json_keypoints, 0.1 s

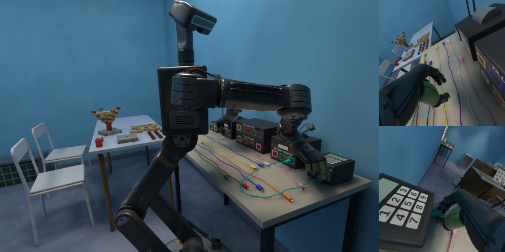R 525 -68 43, 24 -11 -97, 26 -95 17, 10, tips 15 34 124, 24 59 126, 6 57 125, -10 43 56, -22 42 51. L 211 391 96, 3 13 -99, 61 -78 -8, 27, tips 15 -26 124, 23 -68 125, 6 -68 125, -10 -40 66, -22 -39 59. Base. Camera 91 -815 444, -8 97 -24, 100 7 -5
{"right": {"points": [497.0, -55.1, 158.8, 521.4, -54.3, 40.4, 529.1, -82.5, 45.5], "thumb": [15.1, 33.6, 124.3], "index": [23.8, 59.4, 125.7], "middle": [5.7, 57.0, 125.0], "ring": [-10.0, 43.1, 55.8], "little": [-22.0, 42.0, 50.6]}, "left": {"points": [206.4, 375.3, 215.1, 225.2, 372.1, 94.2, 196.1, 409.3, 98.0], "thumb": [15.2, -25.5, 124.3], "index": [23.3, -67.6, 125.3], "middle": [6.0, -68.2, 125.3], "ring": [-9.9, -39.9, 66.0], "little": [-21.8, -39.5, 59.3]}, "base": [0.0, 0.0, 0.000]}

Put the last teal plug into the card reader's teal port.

{"right": {"points": [497.0, -52.7, 160.3, 522.9, -56.4, 42.8, 528.1, -75.4, 46.2], "thumb": [16.5, 52.8, 117.3], "index": [22.3, 49.4, 121.5], "middle": [5.3, 48.9, 121.0], "ring": [-10.2, 43.3, 55.7], "little": [-21.3, 41.2, 51.3]}, "left": {"points": [206.5, 375.4, 214.9, 225.0, 372.4, 94.1, 196.1, 409.4, 97.9], "thumb": [15.3, -25.7, 124.4], "index": [24.0, -68.3, 125.2], "middle": [6.4, -68.6, 125.2], "ring": [-9.9, -39.8, 66.0], "little": [-21.6, -39.5, 59.4]}, "base": [0.1, 0.2, 0.000]}
